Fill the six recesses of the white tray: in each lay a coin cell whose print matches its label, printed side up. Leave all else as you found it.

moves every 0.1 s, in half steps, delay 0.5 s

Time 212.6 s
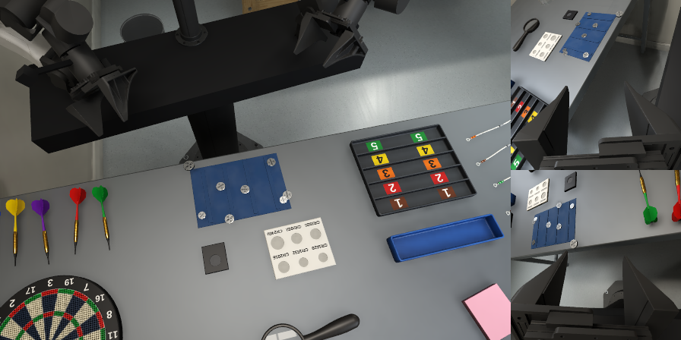C566 R433628332548567444415552490075 L532619368452557433434527570075

hold
L497500493499504496500
L492500485498512488500
L484502471493524477500
L476504460489536466460
L469508451484544459460
L465510448484548457475
L463512448482550457500
L463510448482550459500
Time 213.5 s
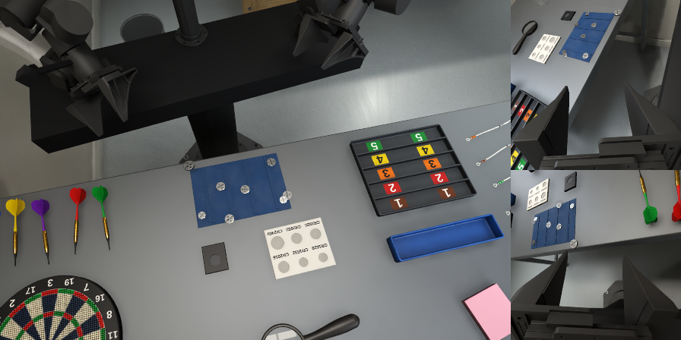C566 R433628332548567444415552489075 L530619366451560436442532575075

L463512448480550459500
L463514448480550459500
L463514448480552460500
L461514448479552462500
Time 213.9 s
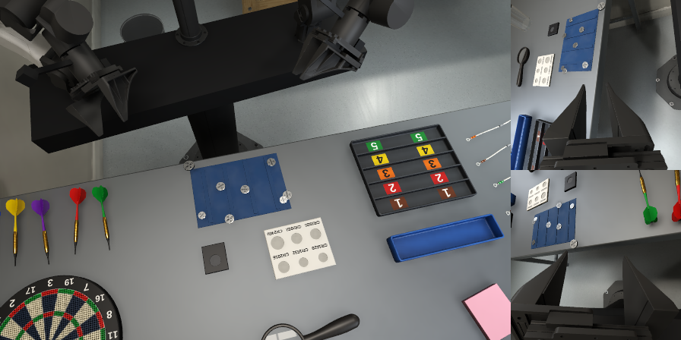C566 R433628332548567444415552490075 L524621357450567445477551583029

L461514450479552462500
L461516452479552462500
L463518452477554464500
L463518452477554464500
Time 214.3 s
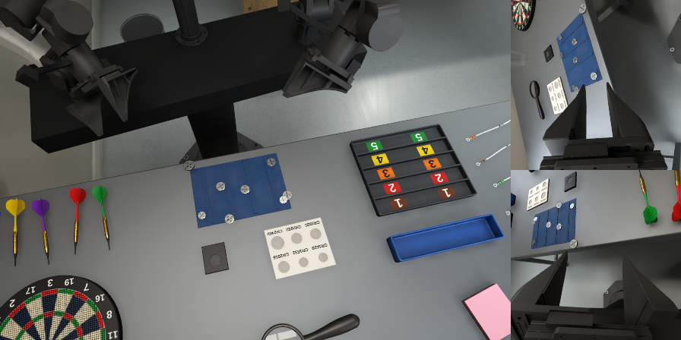C566 R433628332548567444415552490075 L517623347451573452519562576029

L463518454477554464500
L461516452477552466500
L461518454477552466500
L461520454477554468500
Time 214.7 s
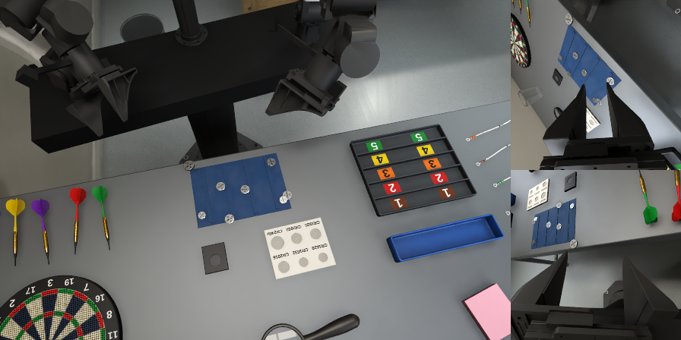C566 R433628332548567444415552490075 L509626338454578458557562553029

L460520455477554468500
L460522455475554468500
L461524454475554468500
L461524452472554469500
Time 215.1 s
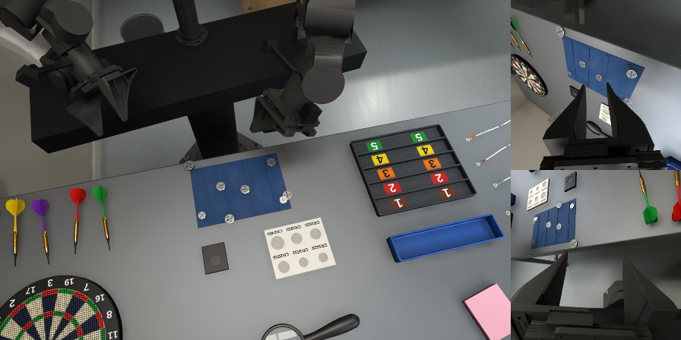C566 R433628332548567444415552490075 L502629329458582460583552519029

L463524454474550472500
L463524462476548474500
L468524469479542477500
L473524476481536481500
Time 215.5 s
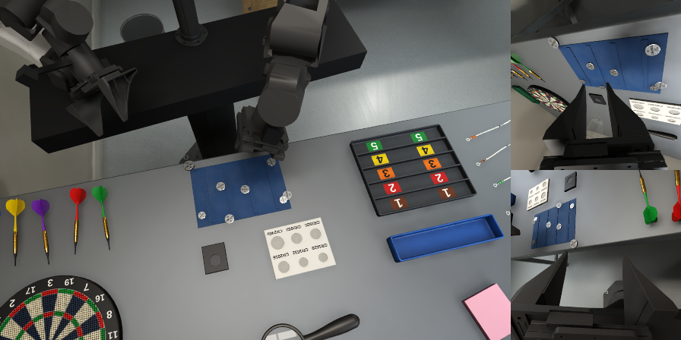C566 R433628332548567444415552490075 L494634319462584461592531475029

L480524483484528485500
L485524492490522488500
L492522497493514491500
L496518499497508493500
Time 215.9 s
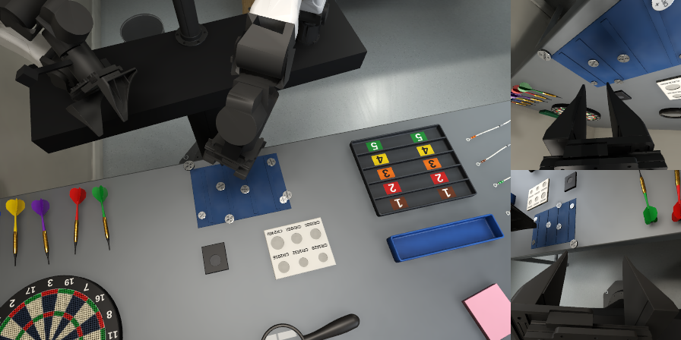C566 R433628332548567444415552490075 L488638312463584459583510446029

L500514502499504496500
hold
hold
hold
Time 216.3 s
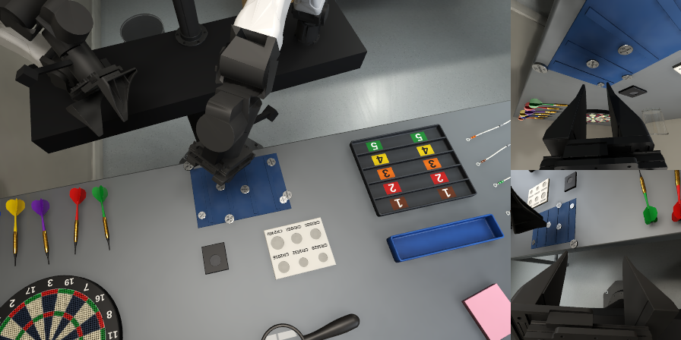C566 R433628332548567444415552489075 L485641311463583458576501435029

L491514495500512498500
L485522490498520500500
L483534491498522500500
L486540500500520500500
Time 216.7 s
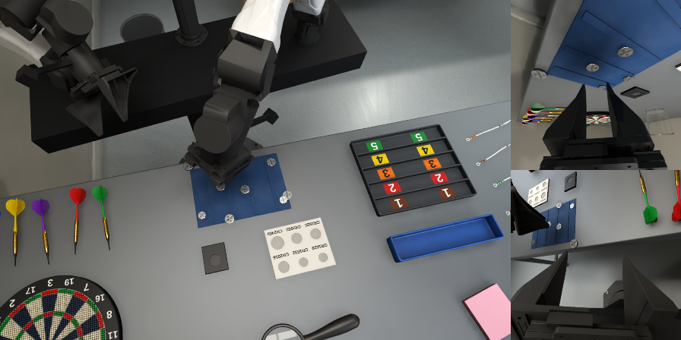C566 R433628332548567444415552490075 L485642311464583458575500434029

L492538499
L493532503500508500500
L500526500
L500520502
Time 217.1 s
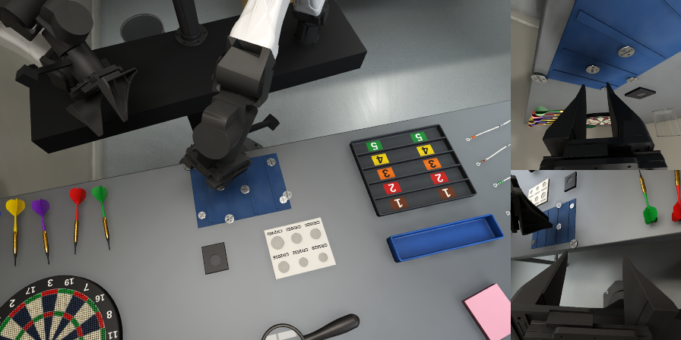C566 R434628332548567444415552489075 L483646310460583461569499427029

hold
hold
L499512504502500498497
hold
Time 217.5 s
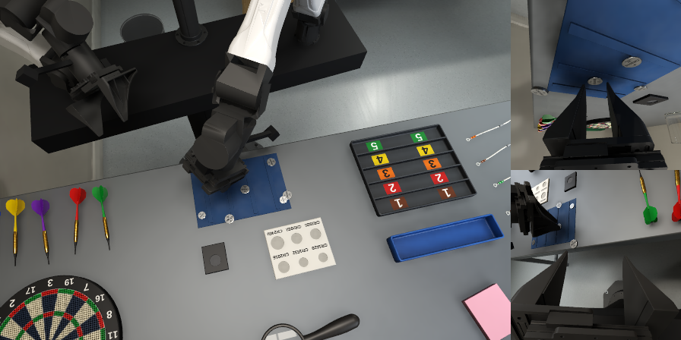C566 R433628332548567444415552489075 L483650309458583463565498424029

L499512504502502500497
hold
L497512506504502501497
hold
L497512506504502499497
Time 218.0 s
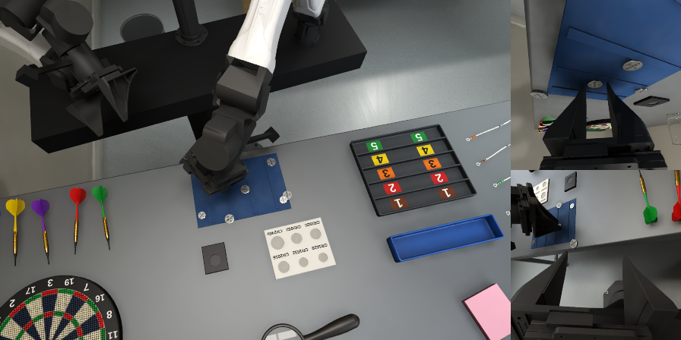C566 R433628332548567444415552490075 L482651309459583463565498424026

hold
hold
hold
L505484495498494502500
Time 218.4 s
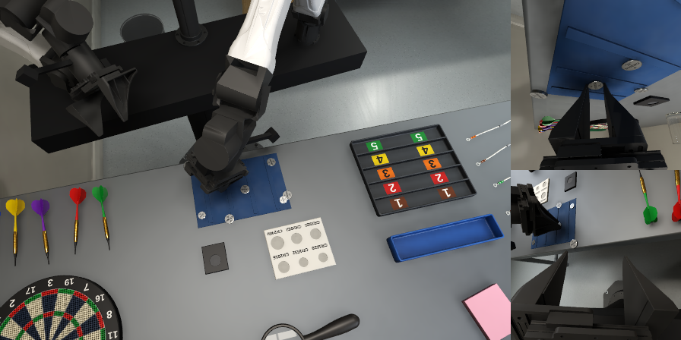C566 R433628332548567444415552490075 L483651309458583462565498424020

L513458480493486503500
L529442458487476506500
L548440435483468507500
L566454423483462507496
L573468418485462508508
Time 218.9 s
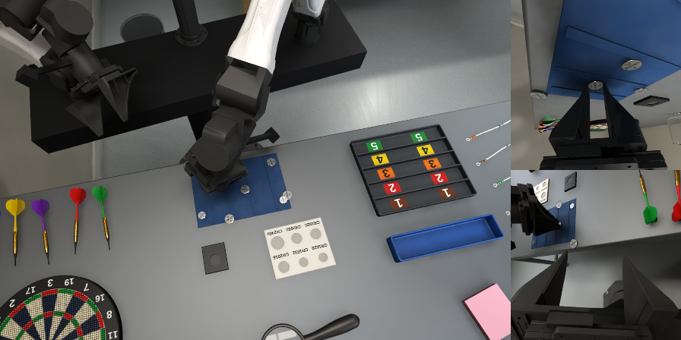C566 R433628332548567444415552490075 L483651309458583462565498424019

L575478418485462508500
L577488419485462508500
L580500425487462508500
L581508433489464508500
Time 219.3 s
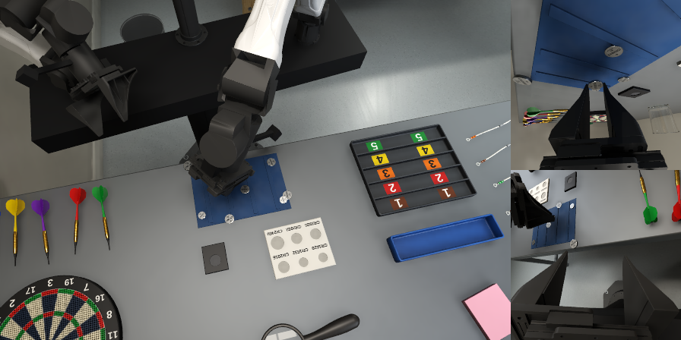C566 R433628332548567444415552489075 L489644301463579451576495435020

L577516447489466506500
L571520462491470505500
L566514476490472502500
L560510491490476500500
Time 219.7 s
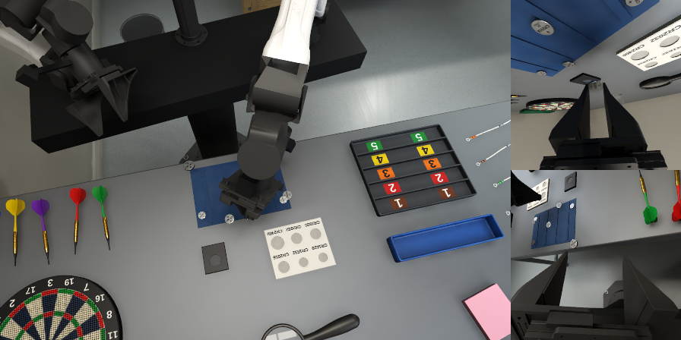C566 R433628332548567444415552490075 L503639286474571435590494457019

L538514504492482501500
L516514513495490505500
L504506511497496506500
L495498507497500504500
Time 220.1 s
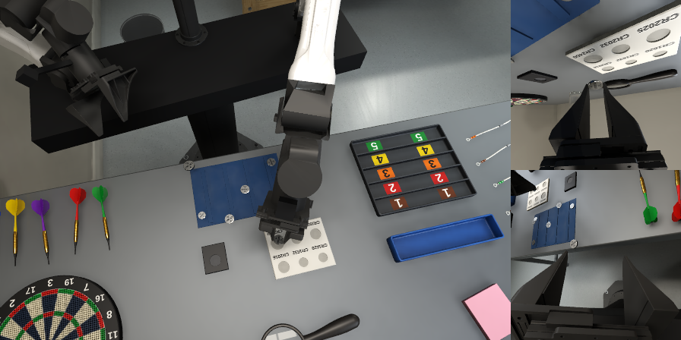C566 R433628332548567444415552490075 L517642277485566426597496477019

hold
hold
hold
L504496503496498499500
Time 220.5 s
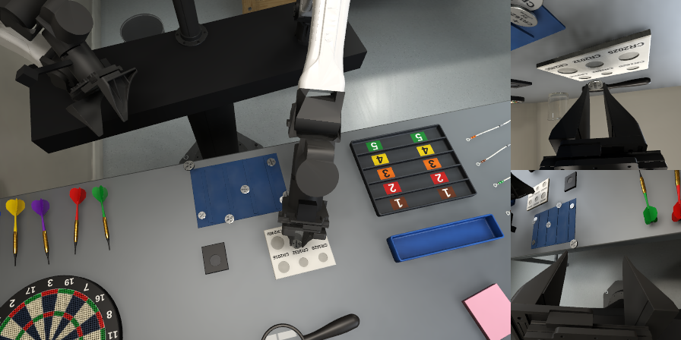C566 R433628332548567444415552489075 L523645278492563423599497487019

L507502505496496499500
L505516509500496500500
L499522508502500500500
L503512505498500500500
L499502504
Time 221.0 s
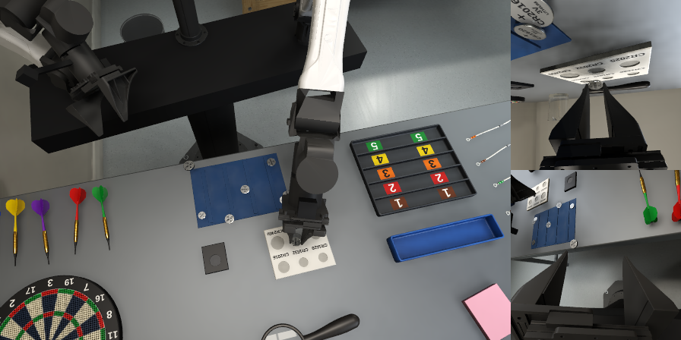C566 R433628332548567444415552490075 L523646278491563423599497487019

L503502509
L502502510500500500500
L505498509
L500498510
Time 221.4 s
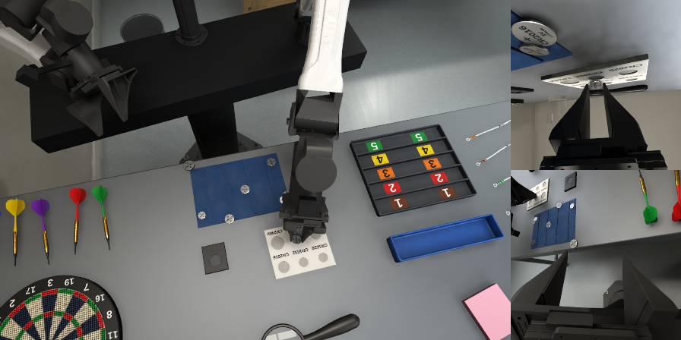C566 R433628332548567444415552489075 L523648280492563422599497488019

hold
hold
hold
L502500500
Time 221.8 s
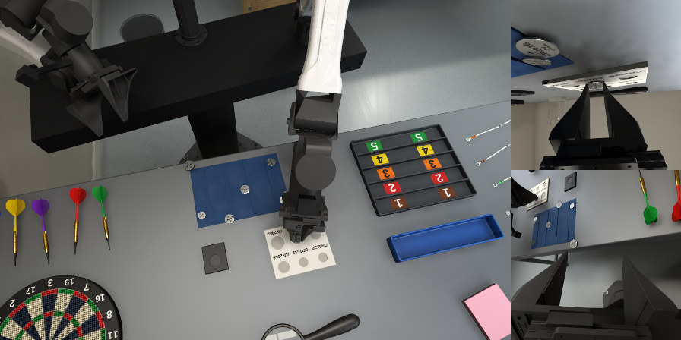C566 R433628332548567444415552489075 L524649281492562422599497488019

L502504498502498498500
hold
L504504499
L502500500500500500500
L499496504498502502500
hold
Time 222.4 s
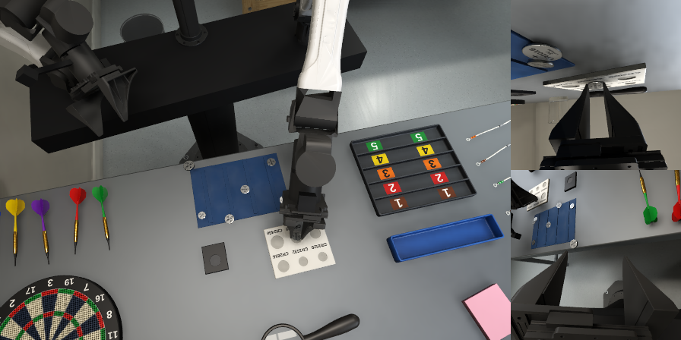C566 R433628332548567444415552490075 L524649282492562422599497488019

hold
L500496502
hold
L500496502500500500510
L500496502500500500507
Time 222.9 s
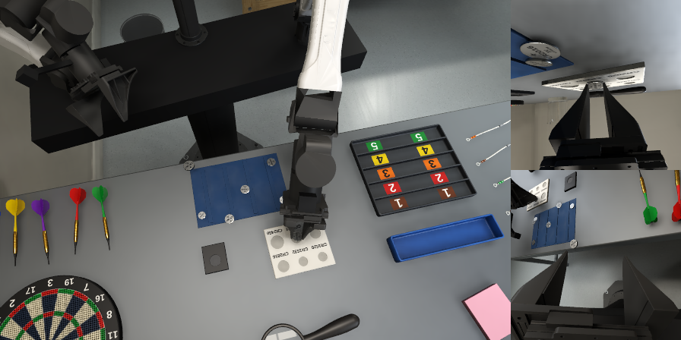C566 R433628332548567444415552490075 L524649282492562422599497488019

hold
hold
hold
hold
L489478504
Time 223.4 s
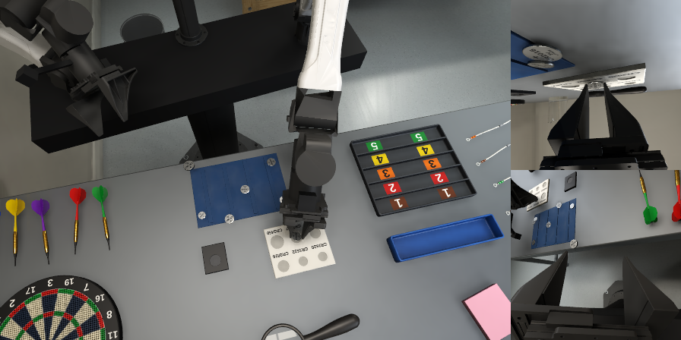C566 R433628332548567444415552490075 L524649282493562422599497488028

L478462513502500500500
L457456530506500499500
L432460546510502500506
L414468558510502500500
L410472561510500500500
L409476563508500499500
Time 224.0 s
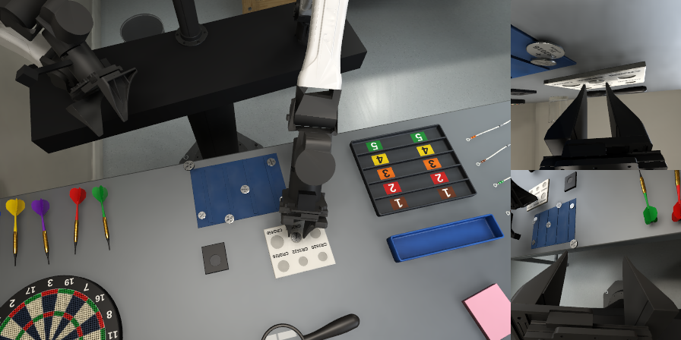C566 R433628332548567444415552490075 L522647283493563422599497488026

L409480563510500500500
L411494563512500500500
L411506565514500498500
L409506565512500498500
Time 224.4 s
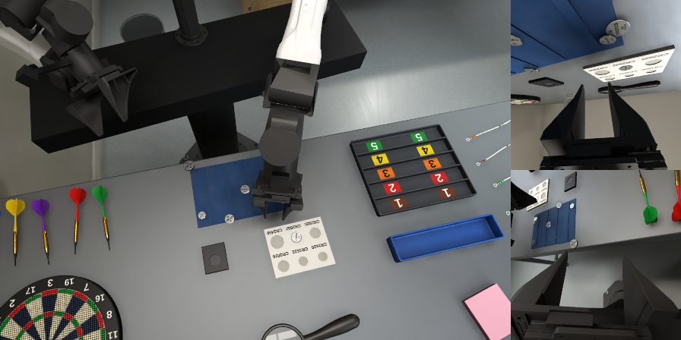C566 R433628332548567444415552489075 L507641293492568427599497487032

L408504561510500498500
L412510557508500499500
L421518555510500500500
L432522548510502500500
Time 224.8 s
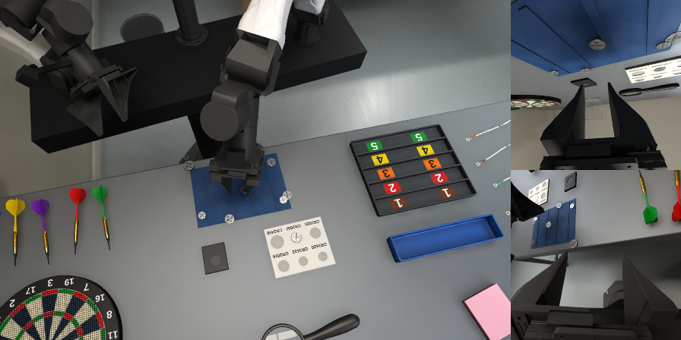C566 R433628332548567444415552489075 L490641305492574433599498486032

L443522540510502500500
L457522528
L471520518504500499500
L486518510
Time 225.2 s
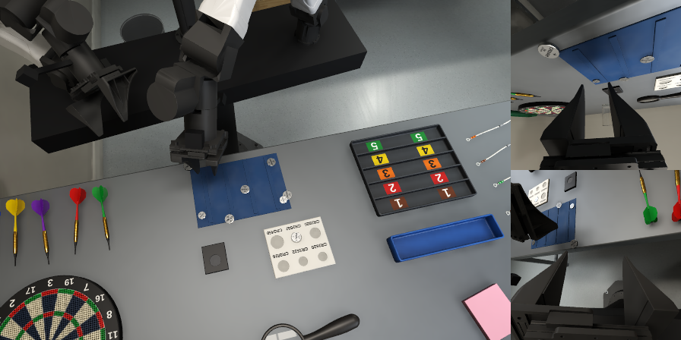C566 R433628332548567444415552490075 L472642317492578439599499485032

L493516505501498496500
hold
hold
L500504500500500500500
